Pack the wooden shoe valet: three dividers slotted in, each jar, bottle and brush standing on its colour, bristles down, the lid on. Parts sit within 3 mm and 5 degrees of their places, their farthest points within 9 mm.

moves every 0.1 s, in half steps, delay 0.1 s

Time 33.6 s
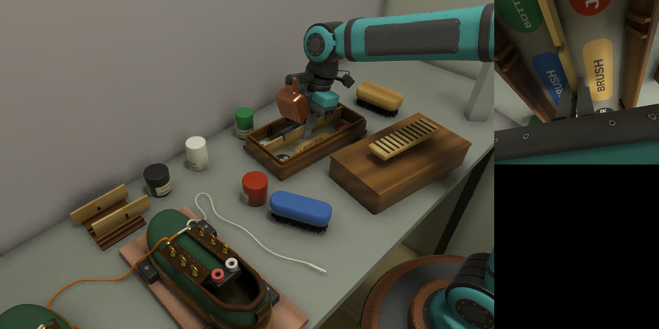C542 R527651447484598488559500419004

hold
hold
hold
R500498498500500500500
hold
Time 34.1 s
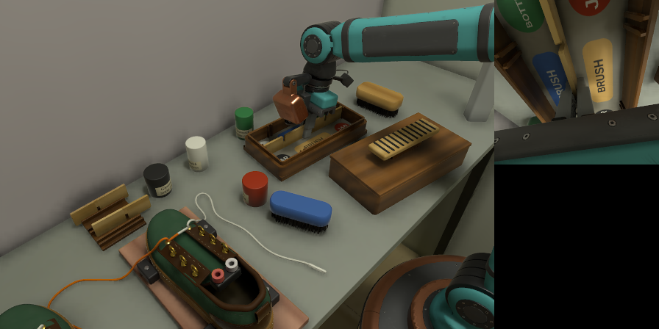C542 R527651447485598489559500419004

hold
hold
hold
R502498498500500500510
hold
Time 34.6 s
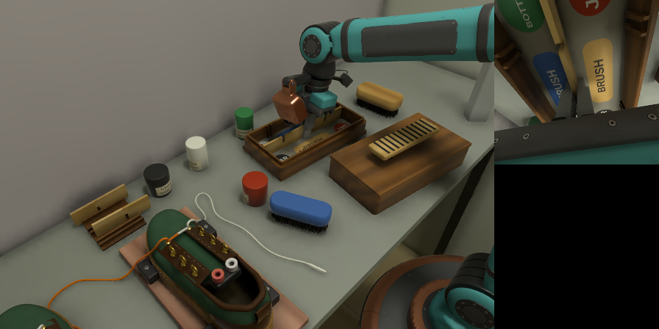C542 R527651447485598489559500419014

hold
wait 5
R502498500502500498500
hold
hold
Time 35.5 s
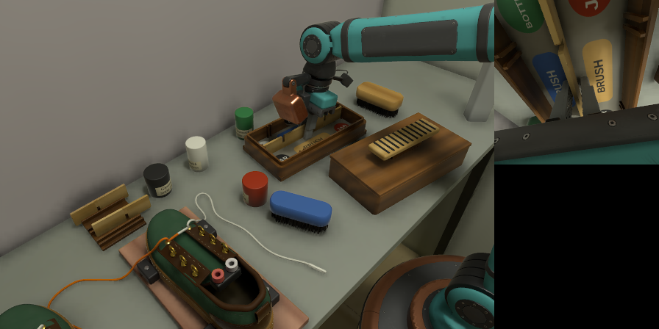C542 R527651447485598489559500419014

R502498498
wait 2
R500496498
R498486498
R498454498
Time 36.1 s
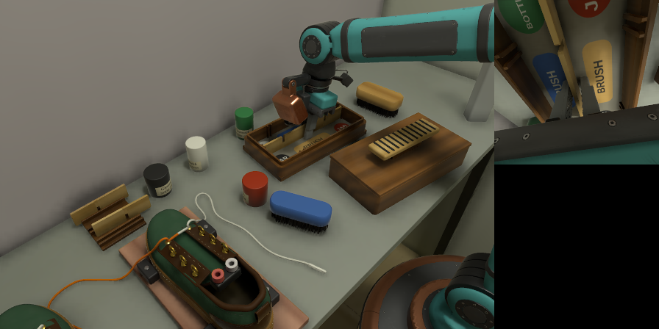C542 R527651447486598490559500419014

R495418495
R468394481504500499500
R435390462508498499512
R393414441512498500500
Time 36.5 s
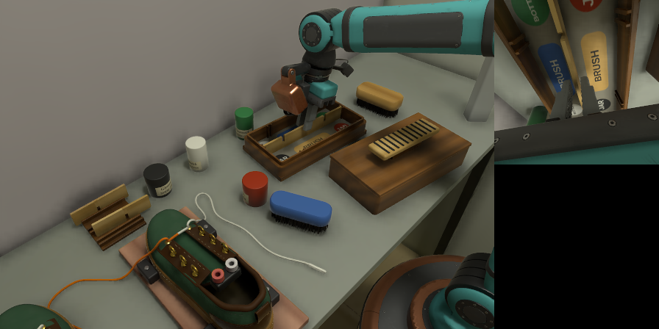C542 R523638445486599491559501419014

R363442424514496500500
R345466413514496500500
R337480408514496502500
R334488406512496502500
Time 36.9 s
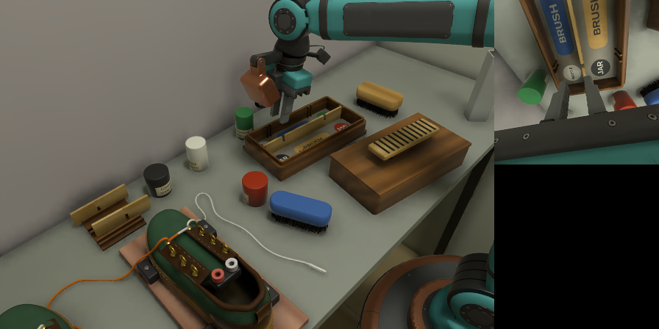C542 R501631434487599499560507421026

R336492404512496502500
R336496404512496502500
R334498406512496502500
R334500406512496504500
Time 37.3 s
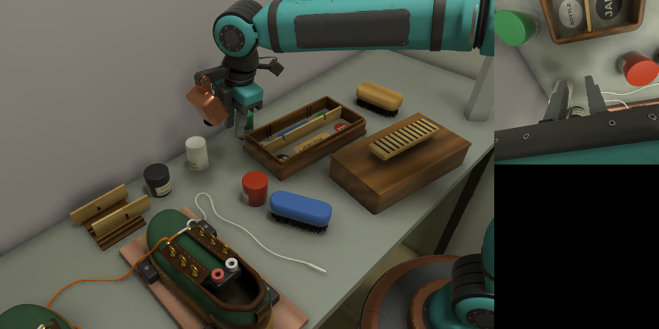C542 R476630420487599505562512422026

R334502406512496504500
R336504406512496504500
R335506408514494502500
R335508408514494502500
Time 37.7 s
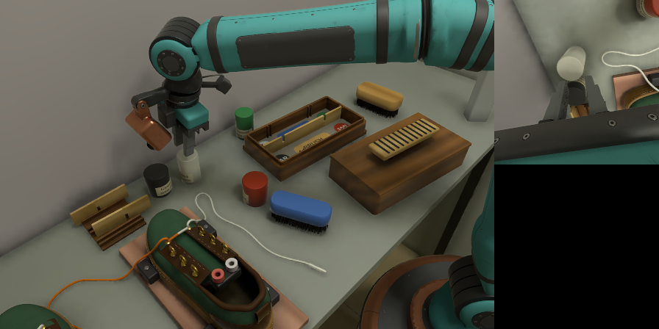C542 R450630406487598512563518425026

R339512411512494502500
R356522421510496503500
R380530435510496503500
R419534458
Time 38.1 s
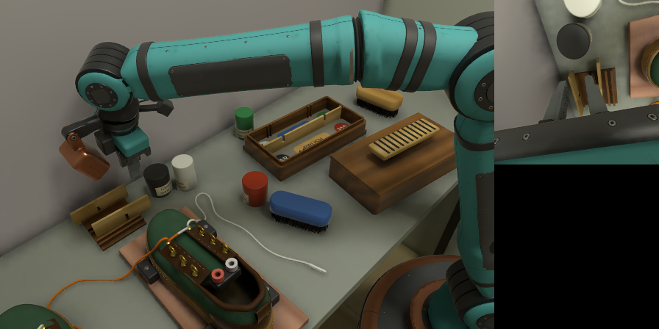C542 R428632395486598517565522427026

R452532479
R481522493
hold
R500504500
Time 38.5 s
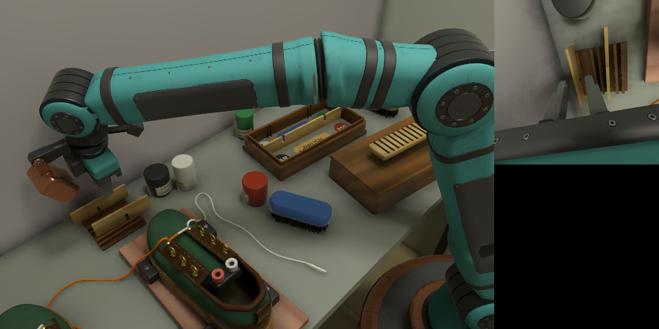C542 R420637392485597519566524429026

R502500500
hold
hold
hold
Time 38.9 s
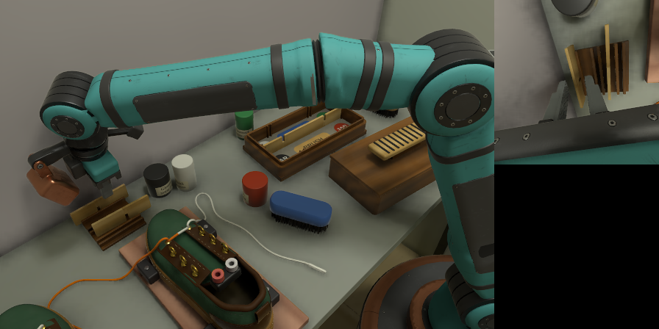C542 R420638392485597519566524429026

hold
R504496503
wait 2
R502504502
R499512504498500502500
R499524506
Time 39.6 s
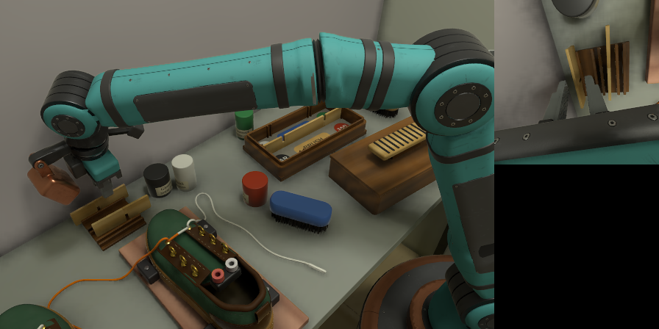C542 R420638392485597519566524429026

R497530508
R499532508
R497526506
R499516504
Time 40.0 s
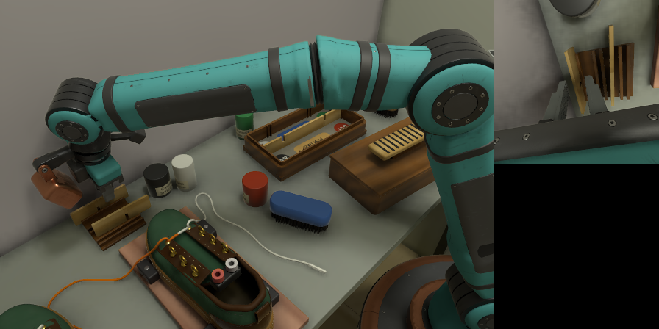C542 R419643393484597518566524428026

hold
hold
hold
hold
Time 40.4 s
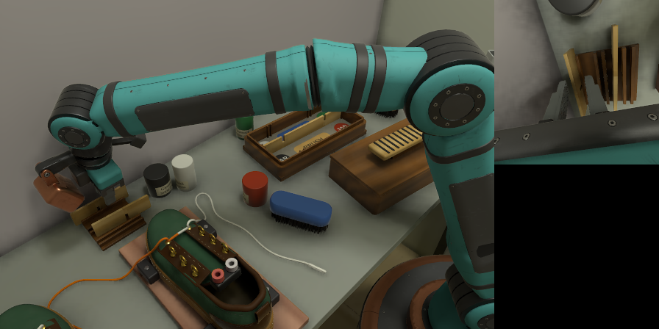C542 R419645393484597518566524428026

R502500500
R502502500500502502500
R502506502
R500508502
R500510502
R500510502
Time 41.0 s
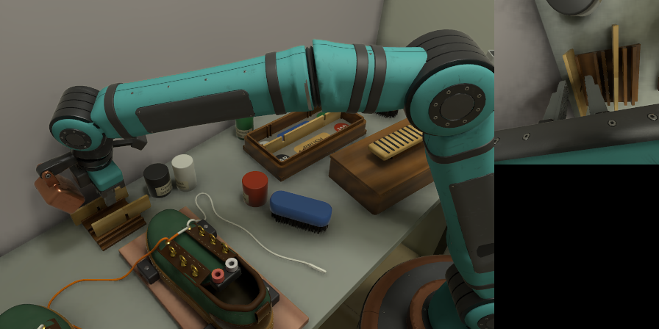C542 R419646394484597518565524428026

R500510502
R502510502
R502508502
hold
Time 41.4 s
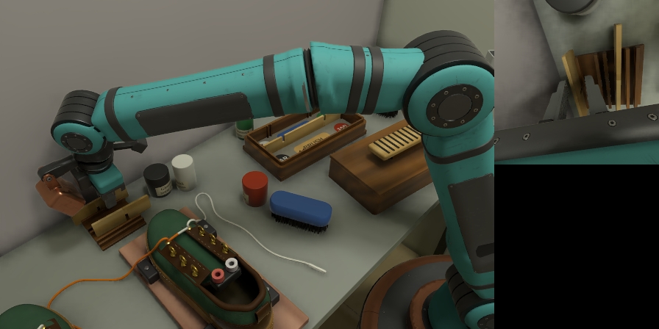C542 R418649394484597518565524428026

hold
hold
R502496500
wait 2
R502496500500500502474
hold
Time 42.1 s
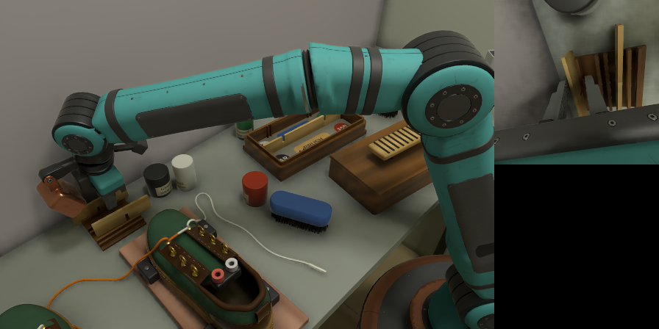C542 R418649394484597518565524428026

hold
hold
hold
hold
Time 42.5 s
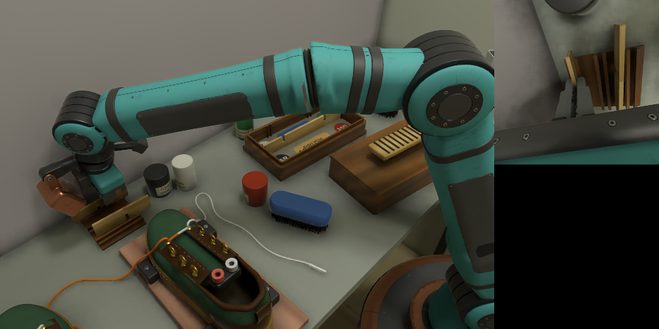C542 R418649394484597517565524428004

hold
hold
hold
hold
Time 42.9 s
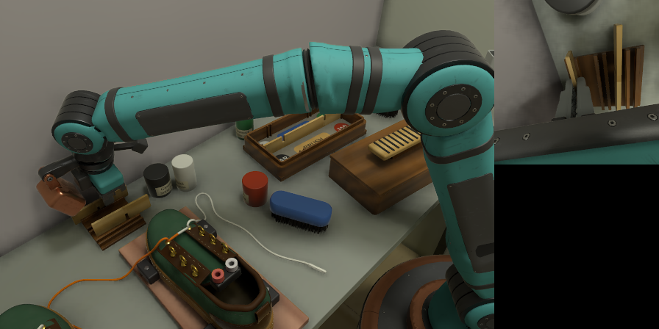C542 R418649394484597517565524428004

hold
hold
R504488499
R507470495
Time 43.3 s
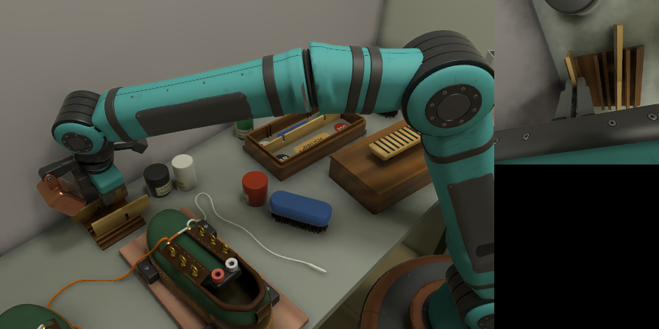C542 R418649394484597517565524428004

R513436494
R523402493
R549380509498504500500
R577376529498508498500
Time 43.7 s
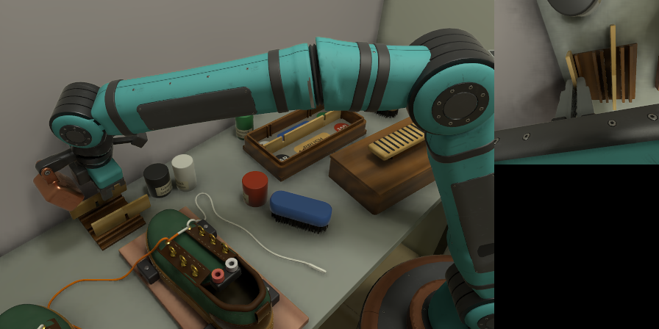C542 R420640393483597518565525428004

R613398556498516498500
R643428573498522498500
R664460586496528497500
R673478589496532497500
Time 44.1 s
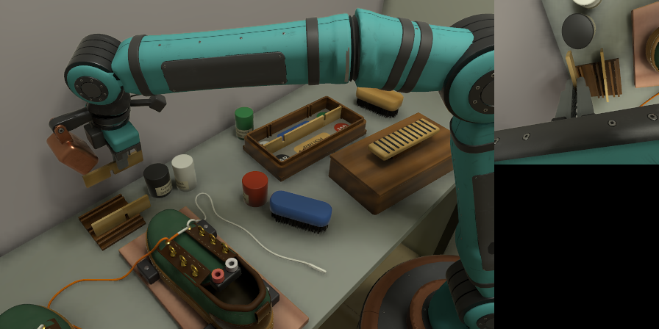C542 R436625401485597518559523422004

R675486589494538497500
R675492589494544497500
R677494588492554497500
R677496590492564499500
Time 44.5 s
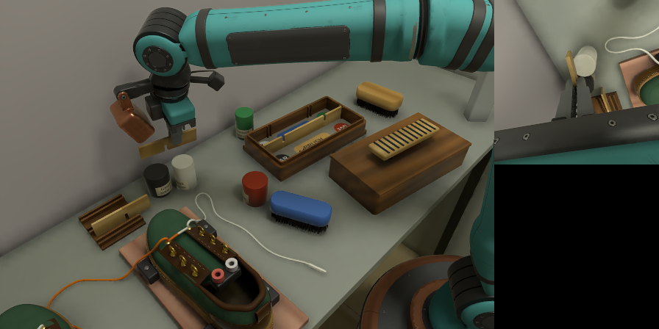C542 R466623415490598517539520410004

R679498590490576501500
R677500590488586500500
R677502588486598502500
R678504586484608502500
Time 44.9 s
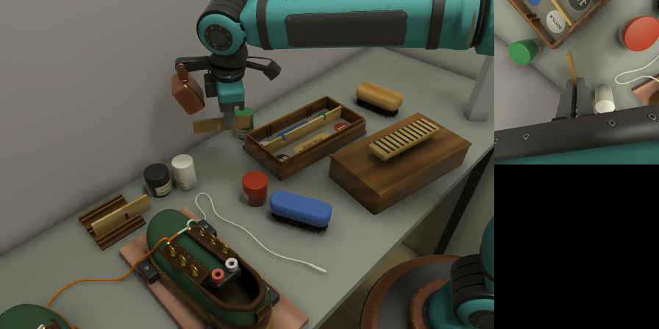C542 R493623429496599514498514401004

R678506586483614504500
R676508585483616504500
R674516585484612502500
R668524582486600502500
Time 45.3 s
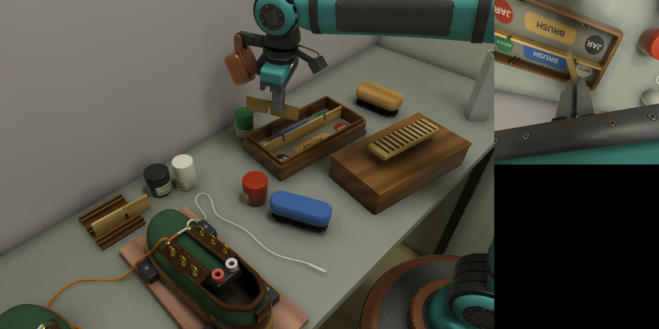C542 R520625441499600505442504419004

R649538576490572501500
R625550562494544499500
R585552542498520500500
R551548525
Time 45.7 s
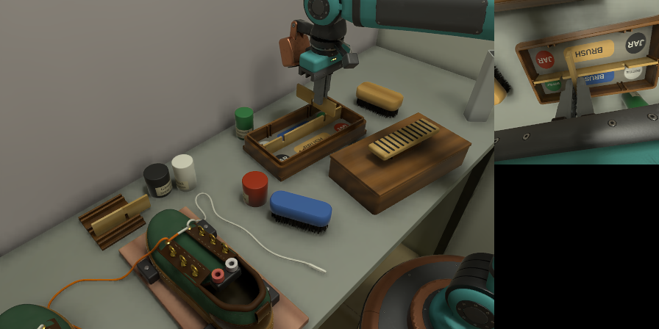C542 R540630450500600500420500440004

R523530511
hold
hold
hold
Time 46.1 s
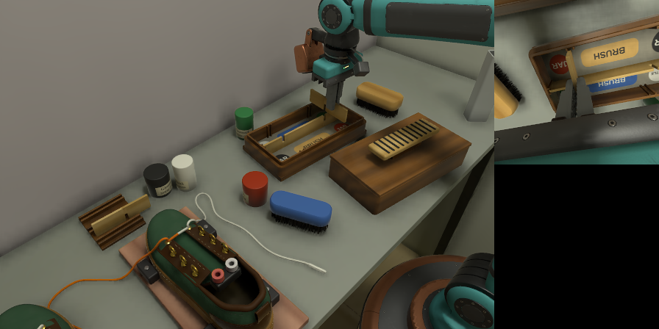C542 R544635453500600500419500442004

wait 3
R500500498
hold
hold
R501504496
R501510496
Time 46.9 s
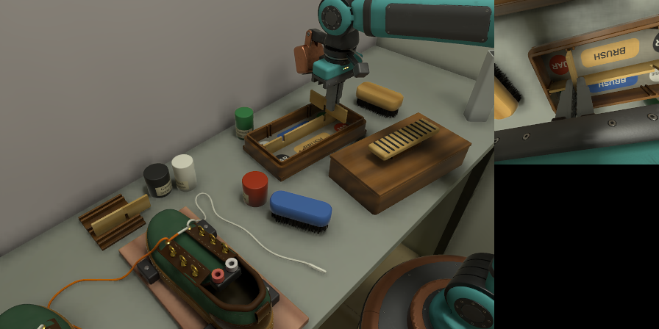C542 R544635453500600500419500441004

R501514496
R500514498
R502512498
R502510498
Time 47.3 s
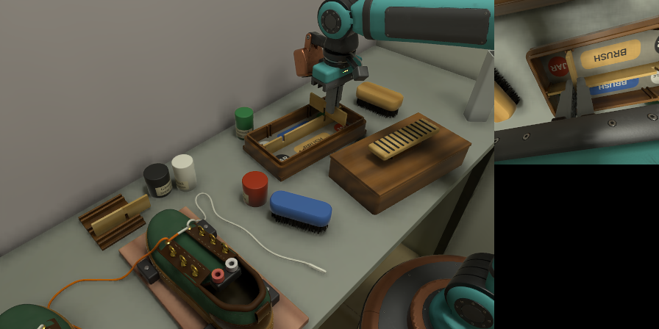C542 R544638452500600500419500441004

hold
hold
hold
R502502498
R502504498498500498500
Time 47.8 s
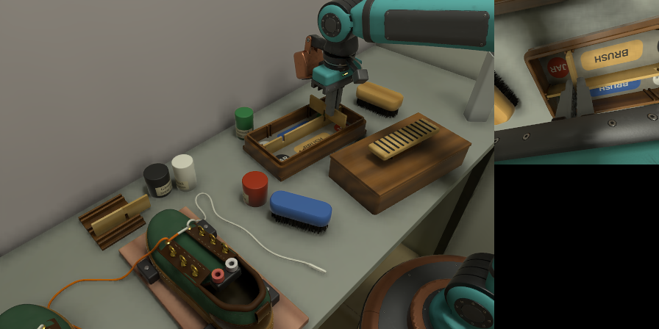C542 R544639452500600501419500441004

R502508498
R502512498498498498500
R502514498
R502516498
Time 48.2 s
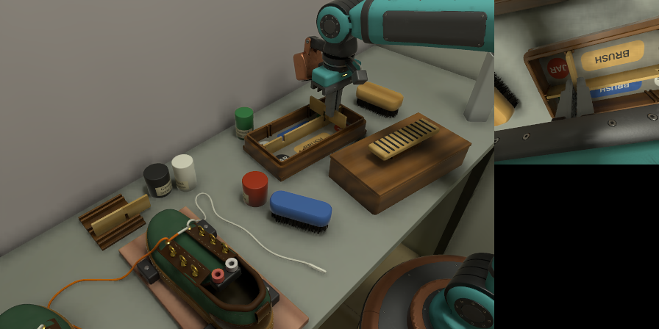C542 R544640452500600500419500441004

R502516498
R502516498
R500518498
R500518498
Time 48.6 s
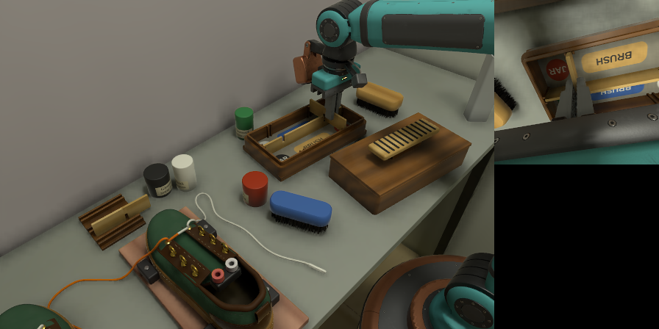C542 R544643452501600500419500441004

R500518498
R500516498
R502516498
R502518498
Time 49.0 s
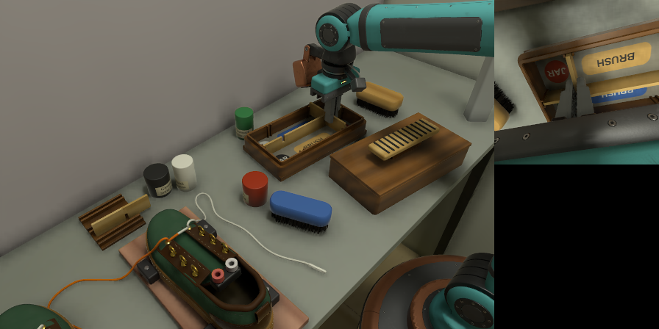C542 R544645452501600500419500441004

R502518498
R500518498
R500516498
hold
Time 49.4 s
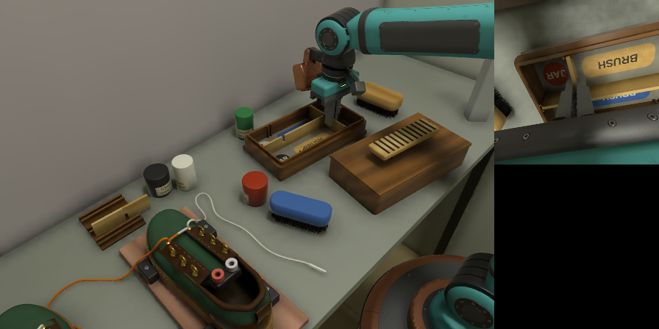C542 R544647452501600500419500441004

hold
hold
R502504498
R502502498498500498510
hold
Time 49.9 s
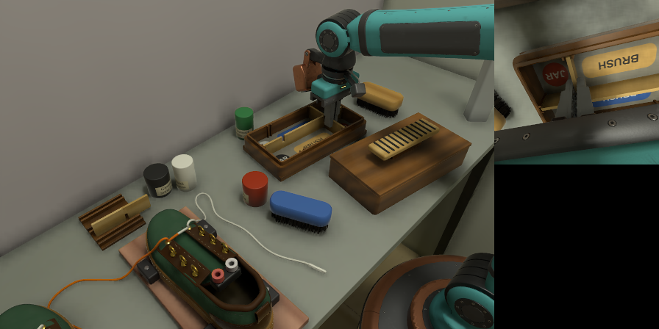C542 R544647452501600500419500441013

hold
R500498500
hold
hold
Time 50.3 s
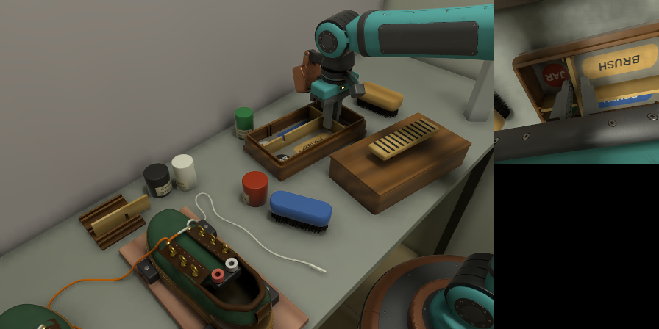C542 R544648452501600500419501441014

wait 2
R502484498
R500470498500502502500
R495440493500508502500
R482418485500516500500
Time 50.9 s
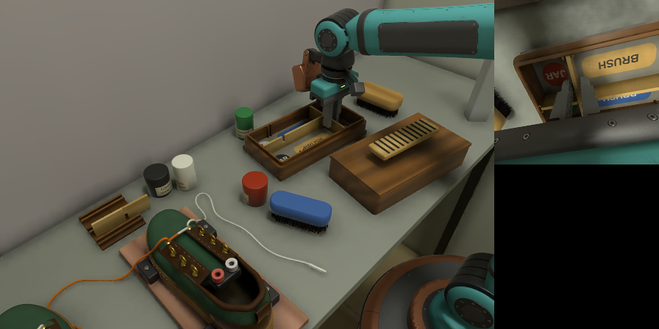C542 R544645452501600499419500441014

R446414464500530500500
R409424443500544500504
R376448422500552500500
R357466409500556500500
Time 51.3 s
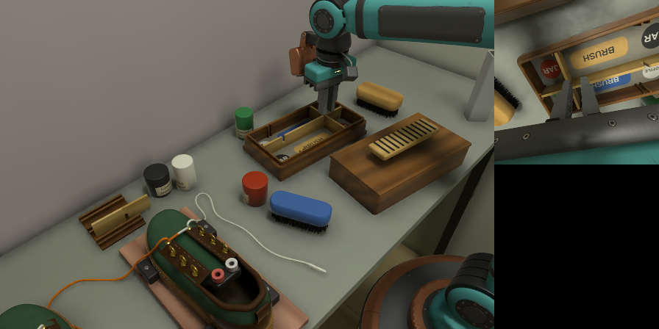C542 R533632446501600500409501458018

R348480402500558500500
R345488399500558502500
R343492399500558502500
R343494399500556502500
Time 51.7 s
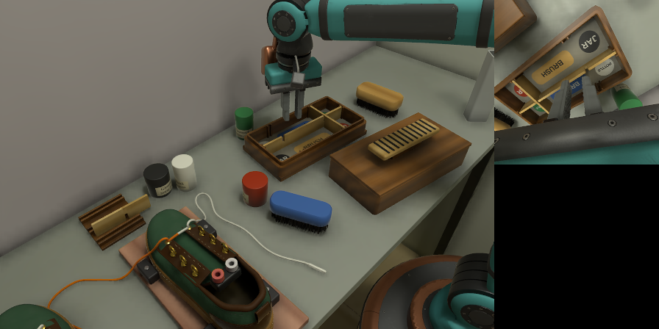C542 R512630433501600500401501483018

R343496397500556502500
R343496397500556502500
R343498399500556502500
R345500399500556502500
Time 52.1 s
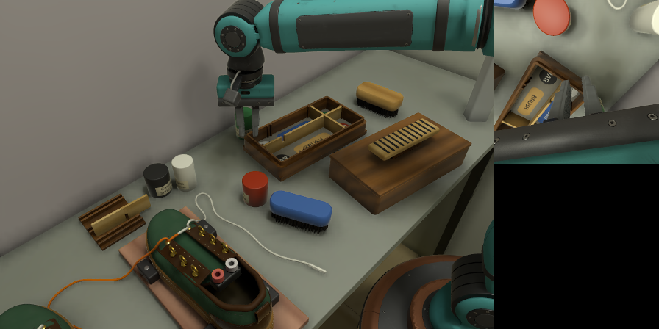C542 R487629419501600500401501513018

R345502399500556502500
R345502399500556502500
R342504401498556502500
R342504401498554502500
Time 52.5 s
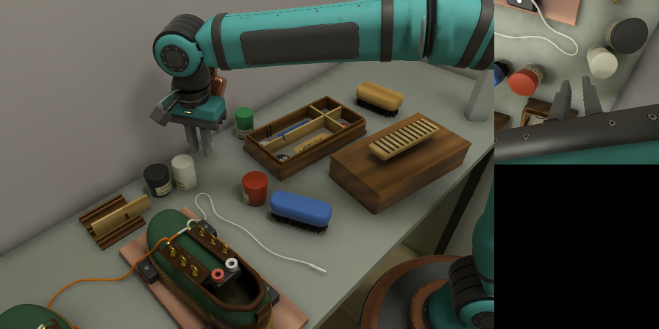C542 R463630404500600501409500542018

R344508403498554502500
R350512404500554502500
R367520415500548502500
R389528428500542502500
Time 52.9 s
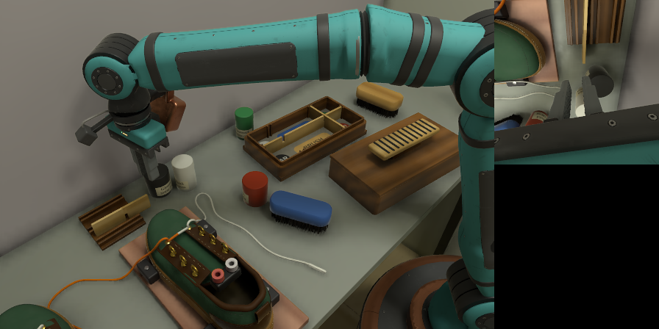C542 R439631390500600501425500566018

R424530451500528500500
R458530472
R484520488
R496510497500502502500
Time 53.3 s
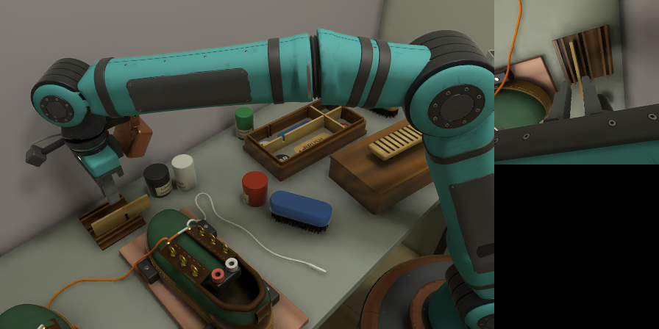C542 R426636382501600501436500577018

R502502500
hold
hold
hold
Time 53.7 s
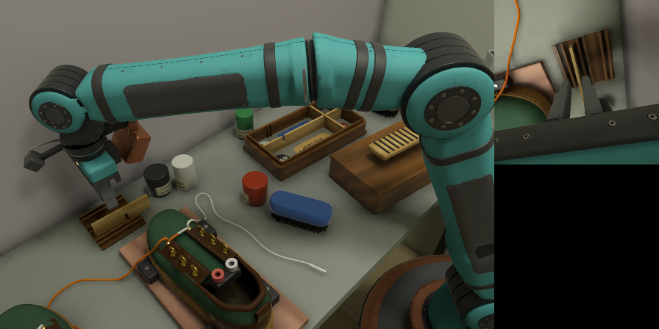C542 R426637382500600501436499577018

hold
hold
R504496503
R504494503
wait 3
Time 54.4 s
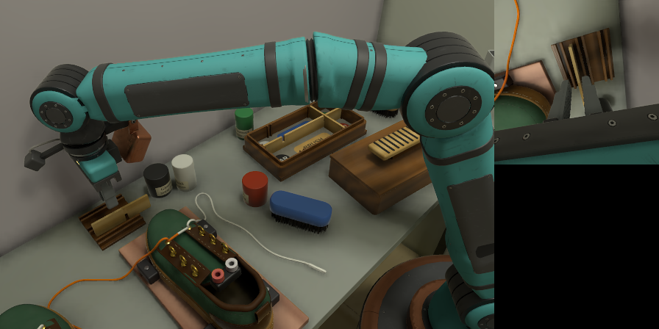C542 R426637382500600501436499577018

hold
R502506500498500500500
R500518500
R500536500
R498548498498502500500
R500554498
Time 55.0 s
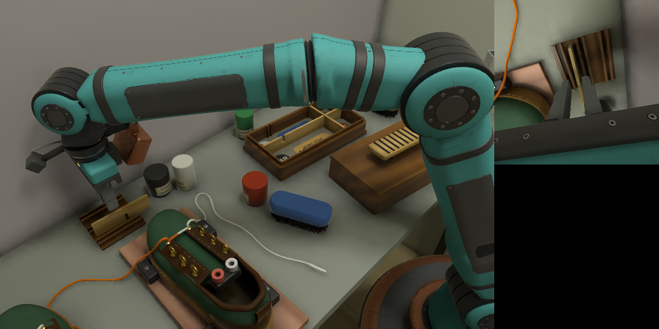C542 R426640382500600500436500577018

R502552498
R502540500
R504526501
R502514500
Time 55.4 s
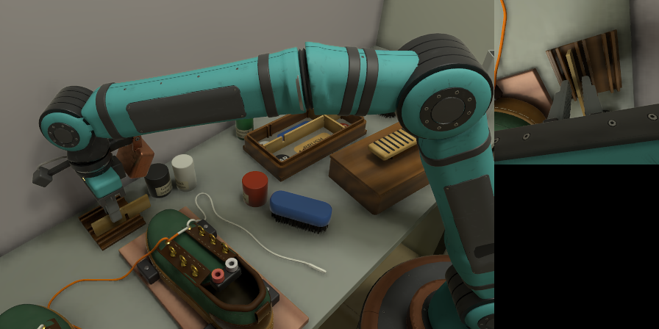C542 R425648382500600499437501578018

hold
hold
R502498500500500500482
hold
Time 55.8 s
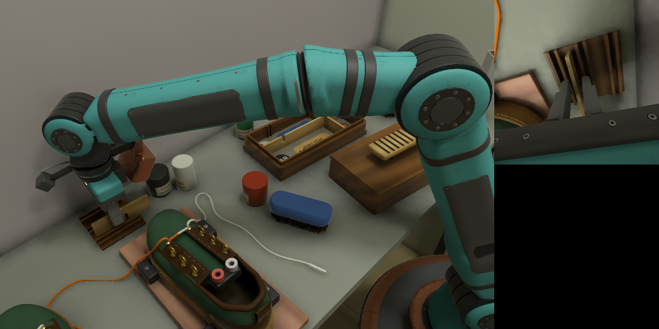C542 R425650382500600499437501578016

hold
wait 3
R502484500
R504466501
R506434501500496500500
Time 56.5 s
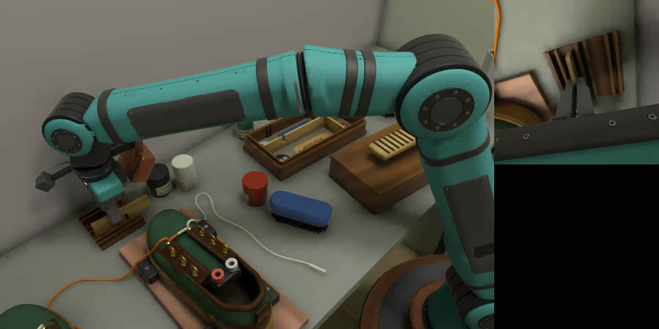C542 R425649382500600499437501578004

R513404506500490500500
R537384521500472502500
R567380538500454502500
R606400561500438500500
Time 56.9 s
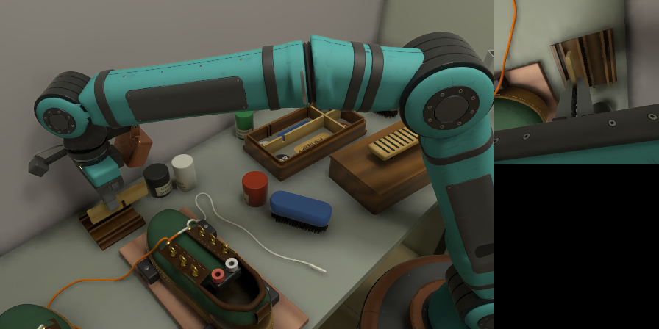C542 R428636383500600499431501573004

R634428578500430500500
R653458588500426500500
R663476594500424500500
R666486594502426500500
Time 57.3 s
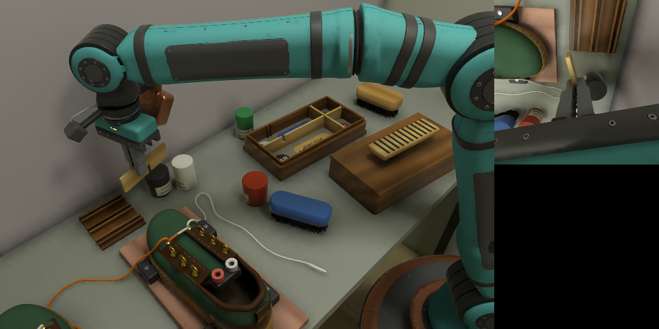C542 R447625394500600499410501543004

R666492596502426500500
R666498594502428500500
R666500594502428500500
R666506594502428500500
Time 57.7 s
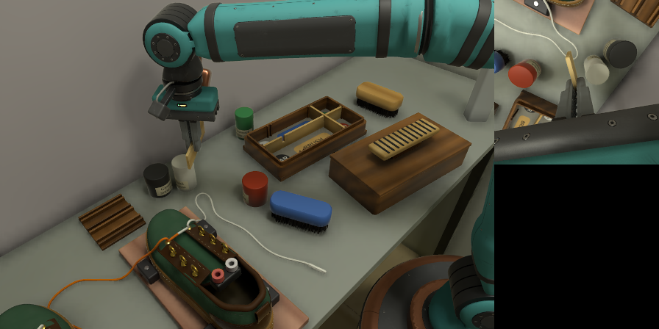C542 R473624408500600499400500506004

R666510594502428498500
R664518594502428498500
R659526591500430498500
R640538580500438500500
